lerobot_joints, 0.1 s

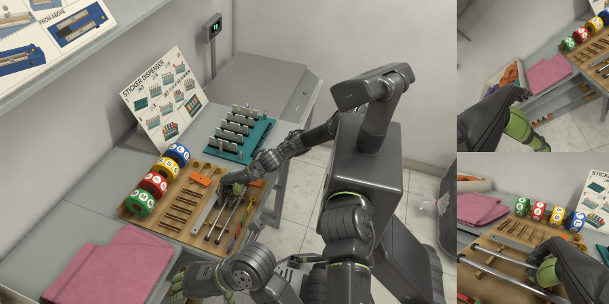R joints 34 22 -60 128 9 -87 84, 404 25 810, 11 44 -89, 99 -9 7, 5, tips 15 36 124, 24 58 126, 6 55 125, -10 40 62, -21 40 56. L joints 140 107 -100 125 -91 95 -161, 310 440 1019, -1 0 -100, -100 0 1, 96, tips 15 12 123, 21 -106 124, 4 -106 125, -13 -107 122, -28 -104 102. Torso joints 327. Base. Camera 147 783 1792, 23 -70 -68, -95 -31 0
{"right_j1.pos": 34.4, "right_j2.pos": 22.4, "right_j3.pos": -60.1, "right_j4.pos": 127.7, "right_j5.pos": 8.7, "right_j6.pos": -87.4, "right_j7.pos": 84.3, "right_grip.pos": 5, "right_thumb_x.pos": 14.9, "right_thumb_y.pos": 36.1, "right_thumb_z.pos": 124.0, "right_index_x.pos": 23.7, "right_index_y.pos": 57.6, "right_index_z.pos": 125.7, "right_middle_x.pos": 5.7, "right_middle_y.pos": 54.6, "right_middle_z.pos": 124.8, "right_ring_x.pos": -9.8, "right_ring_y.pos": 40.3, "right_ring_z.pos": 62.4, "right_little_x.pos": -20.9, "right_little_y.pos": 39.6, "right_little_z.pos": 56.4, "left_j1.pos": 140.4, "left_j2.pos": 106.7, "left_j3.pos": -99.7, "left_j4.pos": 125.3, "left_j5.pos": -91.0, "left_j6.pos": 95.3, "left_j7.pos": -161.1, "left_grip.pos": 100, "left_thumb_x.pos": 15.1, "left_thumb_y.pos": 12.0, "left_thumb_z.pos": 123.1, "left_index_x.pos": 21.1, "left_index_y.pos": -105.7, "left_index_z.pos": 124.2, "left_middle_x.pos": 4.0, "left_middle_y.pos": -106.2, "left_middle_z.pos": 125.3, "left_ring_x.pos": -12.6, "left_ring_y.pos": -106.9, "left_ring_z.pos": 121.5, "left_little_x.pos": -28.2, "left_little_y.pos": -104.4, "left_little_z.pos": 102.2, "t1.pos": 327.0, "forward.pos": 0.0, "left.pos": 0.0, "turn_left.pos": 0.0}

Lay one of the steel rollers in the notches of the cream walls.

{"right_j1.pos": 32.0, "right_j2.pos": 25.2, "right_j3.pos": -57.5, "right_j4.pos": 129.4, "right_j5.pos": 9.9, "right_j6.pos": -80.9, "right_j7.pos": 86.0, "right_grip.pos": 0, "right_thumb_x.pos": 15.8, "right_thumb_y.pos": 47.9, "right_thumb_z.pos": 120.1, "right_index_x.pos": 22.4, "right_index_y.pos": 50.4, "right_index_z.pos": 123.4, "right_middle_x.pos": 5.6, "right_middle_y.pos": 50.2, "right_middle_z.pos": 122.0, "right_ring_x.pos": -9.8, "right_ring_y.pos": 40.3, "right_ring_z.pos": 59.4, "right_little_x.pos": -20.4, "right_little_y.pos": 40.4, "right_little_z.pos": 54.9, "left_j1.pos": 140.5, "left_j2.pos": 106.7, "left_j3.pos": -99.6, "left_j4.pos": 125.3, "left_j5.pos": -91.0, "left_j6.pos": 95.4, "left_j7.pos": -161.1, "left_grip.pos": 100, "left_thumb_x.pos": 15.0, "left_thumb_y.pos": 12.0, "left_thumb_z.pos": 123.1, "left_index_x.pos": 21.1, "left_index_y.pos": -105.6, "left_index_z.pos": 124.2, "left_middle_x.pos": 4.0, "left_middle_y.pos": -106.2, "left_middle_z.pos": 125.3, "left_ring_x.pos": -12.6, "left_ring_y.pos": -106.9, "left_ring_z.pos": 121.5, "left_little_x.pos": -28.2, "left_little_y.pos": -104.4, "left_little_z.pos": 102.2, "t1.pos": 326.9, "forward.pos": -0.2, "left.pos": 0.1, "turn_left.pos": 0.0}
